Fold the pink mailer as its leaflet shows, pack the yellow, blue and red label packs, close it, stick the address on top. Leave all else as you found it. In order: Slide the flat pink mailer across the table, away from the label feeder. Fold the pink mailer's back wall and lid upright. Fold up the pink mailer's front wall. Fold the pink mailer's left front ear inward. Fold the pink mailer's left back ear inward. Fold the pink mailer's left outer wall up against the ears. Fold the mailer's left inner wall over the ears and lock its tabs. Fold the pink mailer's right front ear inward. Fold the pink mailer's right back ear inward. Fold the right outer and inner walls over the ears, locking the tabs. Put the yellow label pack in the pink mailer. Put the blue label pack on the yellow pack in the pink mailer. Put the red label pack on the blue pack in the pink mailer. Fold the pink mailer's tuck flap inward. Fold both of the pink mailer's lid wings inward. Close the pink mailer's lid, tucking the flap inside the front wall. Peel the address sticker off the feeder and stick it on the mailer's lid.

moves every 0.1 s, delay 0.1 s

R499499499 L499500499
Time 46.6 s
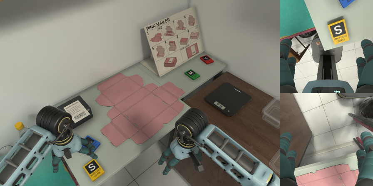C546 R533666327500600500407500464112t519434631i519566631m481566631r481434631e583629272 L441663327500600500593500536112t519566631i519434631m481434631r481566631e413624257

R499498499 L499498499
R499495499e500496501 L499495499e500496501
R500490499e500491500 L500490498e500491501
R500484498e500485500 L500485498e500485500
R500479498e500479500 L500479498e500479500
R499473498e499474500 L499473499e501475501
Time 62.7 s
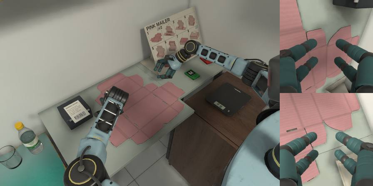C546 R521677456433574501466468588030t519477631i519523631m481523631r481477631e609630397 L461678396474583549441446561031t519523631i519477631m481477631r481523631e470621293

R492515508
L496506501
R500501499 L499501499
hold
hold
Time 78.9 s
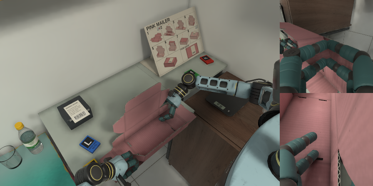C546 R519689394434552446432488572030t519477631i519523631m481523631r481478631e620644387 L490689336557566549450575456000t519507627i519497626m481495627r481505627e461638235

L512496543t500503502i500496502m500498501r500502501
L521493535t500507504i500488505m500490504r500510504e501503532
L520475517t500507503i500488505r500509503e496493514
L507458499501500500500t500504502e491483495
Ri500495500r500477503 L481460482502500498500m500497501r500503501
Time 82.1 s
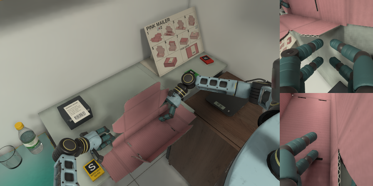C546 R519689394434552446432488572030t519477631i519523631m481523631r481477631e620644387 L463688362550560562442577472010t519513631i519487631m481487631r481513631e463642259

L541502475491500495500e496498475
L544502481490500496500e496496482
L547501492492500499500i500499500e497496492
L546500504495500502500i500498500e499498503
L542499517500500505500
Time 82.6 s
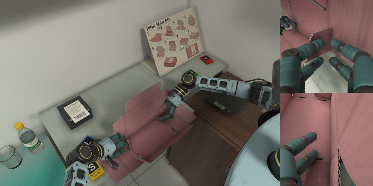C546 R519689394434552446432488572030t519477631i519523631m481523631r481477631e620644387 L479688354553564556446576463009t519513631i519489631m481487631r481513631e462641249

L535496525504500506500
L523482519504501504500m500495502
L509466506501500500500m500494502
L490458486496495494500m500495502
L475460471491489487500i500501500m500495502
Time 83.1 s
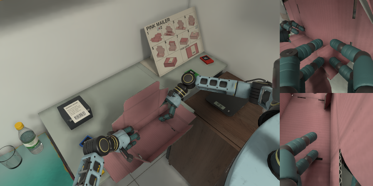C546 R519689394434552446432488572031t519477631i519524631m481523631r481477631e620644387 L489682360550566557443574464011t519513631i519486631m481488631r481513631e461641253

Rr500478504 L462471458487483479500m500499500
L455481450485477473500m500501500e494481449
Ri500494499 L458491446483473471500m500502499
Rr500478503 L466499446482470471500
L480507448480468473500
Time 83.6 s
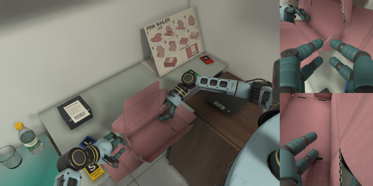C546 R519689394434552446432488572031t519477631i519524631m481523631r481477632e620644388 L475673341552560560483577438010t519513631i519487631m481486631r481513631e459632233

L493513451480466475500
Ri500493498 L506518453479465477500
L514521455479465478500
L519523457478465479500
Ri500493498 L521524458478465479500
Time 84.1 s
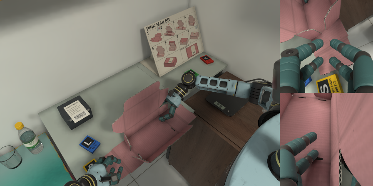C546 R519689394434552446432488572031t519477631i519524631m481523631r481477632e620644388 L475678324543562566533558425010t519513631i519487631m481487631r481513631e462625217

Ri500492498r500477502 L521523458478464479500
L520522460479466480500
L515516471485475486500
L509509484491485491500
L504504494
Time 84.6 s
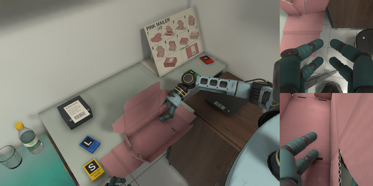C546 R519689394434552446432488572030t519477631i519523631m481523631r481477631e620644388 L482687310530570565574526438010t519513631i519487631m481487631r481513631e467615206

hold
hold
hold
R500514497500500499500 L506513499500497505500t500506500i500494500m500494500r500506500
R500514497498500498500 L512524497500493510500t500517500i500482500m500482500r500518500
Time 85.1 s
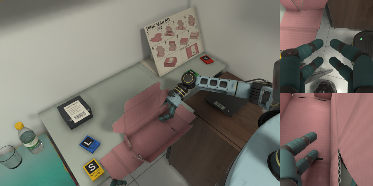C546 R519689394434552446432488572030t519477631i519523631m481523631r481477631e620644387 L483687309530570565577523440010t519514631i519487631m481487631r481513631e467614205

R500514497498500498500 L519533496501491513500t500527500i500471500m500471500r500529500
L522534497502490514500t500534500i500465500m500465500r500535500
L519535501503490515500
L514536505503490516500t500514499
L509538508503490517500i500493499
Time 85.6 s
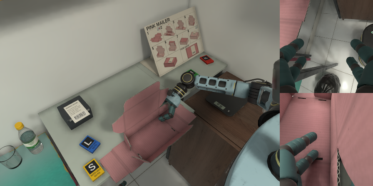C546 R518689394435552445432492573029t519477631i519522631m481523631r481477631e619645388 L489700307510573567578536449083t519551632i519452632m481451632r481549632e468620206

Ri500494498r500477502 L507539510502491518500
L501531512502493515500
Ri500495499 L495519515501495510500
L489509518
L487503519
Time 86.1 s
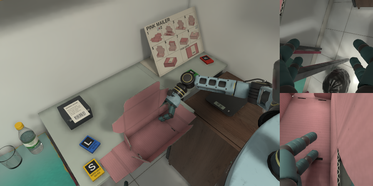C546 R518689394435552445432492573029t519477631i519522631m481523631r481477631e619645388 L490712311490572569574552457090t519553631i519447631m481447631r481553631e473637209

L489490516499502495500
Ri500495499 L493473510498505487500
L499458508497507482500
Rr500478502 L504449508494507481500
Ri500496499 L511447513488503488500
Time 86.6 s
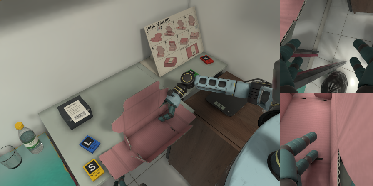C546 R518689394435552445432492573029t519477631i519523631m481523631r481477631e619645388 L487703316503574567578540452088t519553631i519449631m481447631r481553631e468632212

L517448518481498497500i500497500
L523455523474493508500i500497499
Ri500494499 L527463529469490517500i500497499
L530470534468487523500i500497499e498545628
Rr500479503 L531476538468486525500e513533644
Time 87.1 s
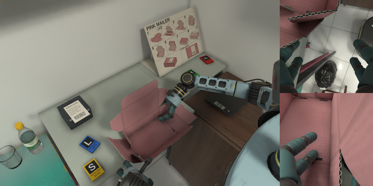C546 R518689394435552445432492573031t519477631i519524631m481523631r481476631e619645388 L495688325493591541580529448091t519553631i519446631m481447631r481553631e463641236

Ri500493499 L520478540476490523500
L501480540486497517500
L486482540495509511500i500500501
L479485539499522506500
L484490535500533503500i500501500
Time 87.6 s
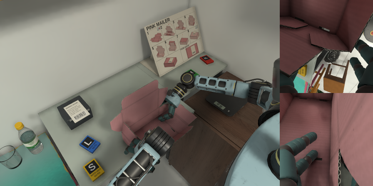C546 R518689394435552445432492573030t519477631i519523631m481523631r481476631e619645388 L496681338473594522575535444092t519553631i519445631m481447631r481553631e466643266

L493496531499541500500
Ri500493499 L506501530496545497500
Rr500480504 L517506530491546495500
L517510526486537494500
L513513519480523492500t500497501i500503501e512491536
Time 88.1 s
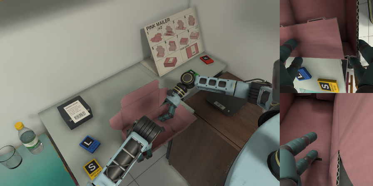C546 R518689394435552445432492573031t519477631i519524631m481523631r481476631e619645388 L496680350488596527537530412096t518556630i519444630m481447631r481553631e463638269

Ri500492498r500480503 L506515513475511492500t500495501i500504501
L503518510471504491500i500502501m500503501
Ri500491498 L501516508475501493500i500504501m500507502r500497501
R500514496501499500500 Lt500491502i500509501m500516503r500490501
Ri500490498 Lt500487502i500513501m500524505r500483502
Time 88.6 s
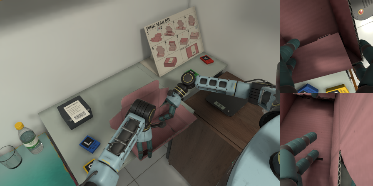C546 R519689394434552445432491573032t519477631i519525632m481523631r481478632e619645388 L499683353498600501523501403094t518558630i519448631m481434627r481557631e468634283

R499514497i500489497 Li500513501m500527506r500481502
Ri500488497r500478502 Li500508500m500526506r500483501
Rr500477502 Lt500490502i500501500m500524506r500486501
Ri500487497 Lt500493502i500494500m500520506r500491501
L497506501502497498500t500494501i500492499m500518505r500493501
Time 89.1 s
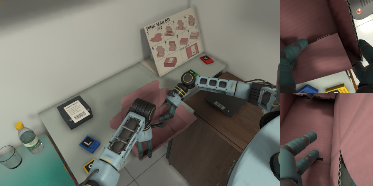C546 R519689394435552445432492573032t519477631i519525632m481523631r481478631e619645388 L499683353498600500523501403081t519557630i519460632m481433626r481555631e469634284

L496499496514497501500t500495501i500492499m500517505r500494501
Ri500487496r500477502 L491493489523492504500t500494501r500493501
L484489481526484507500t500493502i500498500r500491502
Ri500490497 L481488477523474507500t500496501i500499500m500506502r500493502
R501513496i500491497 L481490476517465506500t500499500i500499500m500503501r500495501
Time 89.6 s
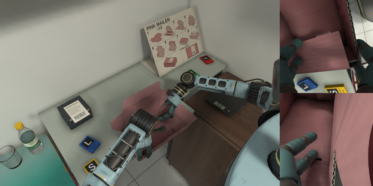C546 R518689394435552444432492573028t519477631i519521630m481523631r481476631e619645388 L496681350491597523530524408085t519553631i519452631m481445630r481554631e464636274

Ri500492498 L485493479511459504500t500499500m500504501
Rr500479503 L489497482506456503500e504508498
Ri500493498 L491499490503464502500m500502500
Rr500480503 L490500500i500499500
L491500505500489501500
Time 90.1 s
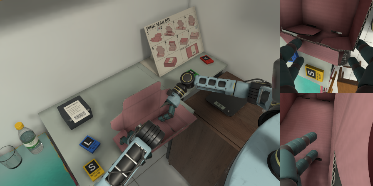C546 R518689394435552444432492573028t519477631i519521630m481523631r481476631e619645388 L491679343473593526568537437087t519554631i519451631m481450631r481550632e463639266

Ri500494499 Lm500499500r500501500
hold
Ri500495499r500480503 L498501502
hold
Rr500480503
Ri500495499
L496504490504502496500
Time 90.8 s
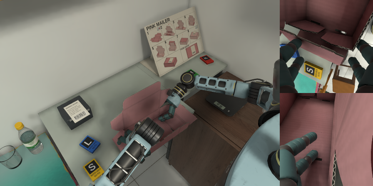C546 R518689394435552444432492573028t519477631i519522631m481523631r481476631e619645388 L489678344471593524572537441089t519555631i519451631m481449631r481550632e464639268

Ri500496499 L492508475509504490500
Rr500481504 L489513460514507485500
L488517451518509481500
Ri500496499 L490522450519510480500t499500500i500497500m500498500r500503500
Ri500496499r500481503 L491526452520510480500t500501500
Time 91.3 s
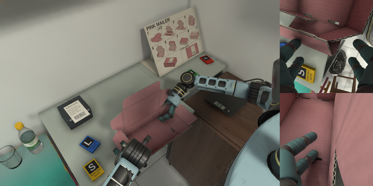C546 R518689394435552444432492573029t519477631i519522631m481523631r481477631e619645388 L486682334488591539574535442087t519552631i519450631m481449631r481550632e460639248

Ri500496499 L492528459518509483500
Ri500496499 L494521472
hold
Ri500496499
hold
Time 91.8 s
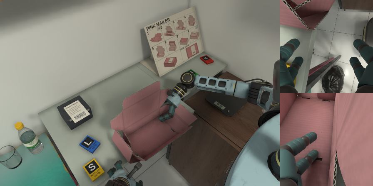C546 R519689394435552444432492572030t519477631i519523631m481523631r481477631e619645388 L485690322507583556574533442090t519553631i519447631m481448631r481553632e463630219

hold
Ri500496499
R500500501500500500500
hold
hold
Rr500486501
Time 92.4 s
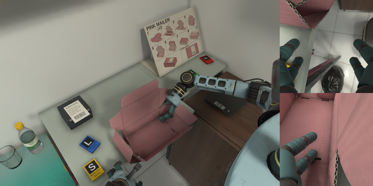C546 R518689394436552444431493572030t519477631i519523631m481523631r481472633e618644388 L484691321507583556574533442090t519553631i519447631m481448631r481553632e463630218

R502502498r500492500
Ri500498500r500497500
R501503498i500499500r500502499 L500503497501500500500
R501507496503500501500r500504499 L500511492503502498500
R502509494504500501500i500499500r500507498 L500517487505503497500
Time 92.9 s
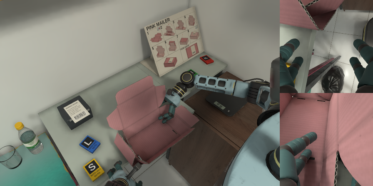C546 R518689394435552444431493573028t519477631i519521631m481523631r481464633e619644388 L485691321507583556574533442090t519553631i519447631m481448631r481553632e464629217

R502510494i500499500r500509498 L500515488
R501510496i500499500r500510499 L500510492
Ri500499500r500510499
R499509500r500510499
Rr500512499
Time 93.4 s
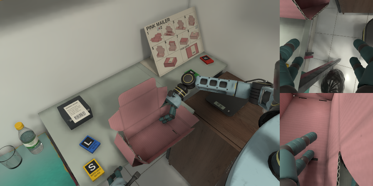C546 R519689393435552445432492572030t519477631i519523631m481523631r481469631e620644387 L485695318511580559573534441090t519553631i519447631m481448631r481553632e465627214

Ri500498499r500513499
R499509500r500514499 L502499505497499499500
R500509499r500515499 L508495516487495496500
R501509498r500516499 L515488526478492494500
Ri500496499r500517498 L521481532475489495500
